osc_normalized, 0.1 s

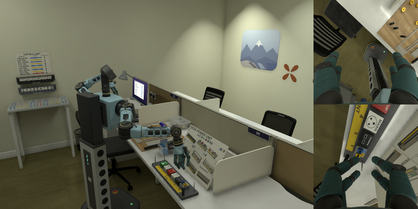R 87 -728 900, 1 -27 -96, 100 7 -1, 26, tips 18 -21 132, 19 21 131, -19 21 131, -19 -21 131. L 308 322 1127, 0 1 -100, 34 -94 -1, 112, tips 19 66 131, 19 -66 131, -19 -66 131, -19 66 131. Base. Camera -924 -1514 1672, 68 68 -28, 70 -71 -2

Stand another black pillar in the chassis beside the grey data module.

[0.119, 0.117, 0.059, -0.002, -0.003, 0.060, 0.54, 0.000, 0.000, 0.000, 0.000, 0.000, 0.000, 0.000, 0.000, 0.000, 0.000, 0.000, 0.000, 0.000, 0.000, 0.000, 0.000, 0.000, 0.000, -1.00, 0.000, 0.000, 0.000, 0.000, 0.000, 0.000, 0.000, 0.000, 0.000, 0.000, 0.000, 0.000, 0.000, 0.000, 0.000]
